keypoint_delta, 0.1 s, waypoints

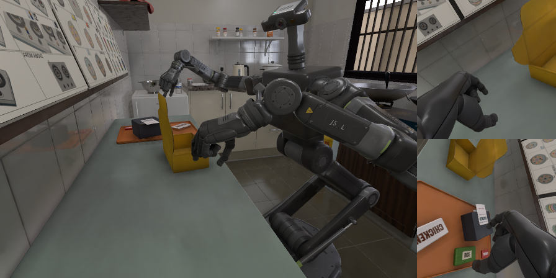R -215 168 1194, -33 94 8, -23 0 -97, 49, tips 15 3 124, 15 91 125, 6 44 75, -10 40 66, -21 39 59. L -4 224 507, -24 95 21, 97 24 2, 28, tips 14 -17 124, 15 -77 125, 7 -44 74, -10 -41 66, -21 -39 60. Base. Camera 1169, 0 33 95, 100 1 0

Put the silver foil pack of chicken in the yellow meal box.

R515513502495501489517504495t500500500i500500500m500499500l500500500 L500500499505502501496500500t500500500i500500500m500500498l501500499 B500500500
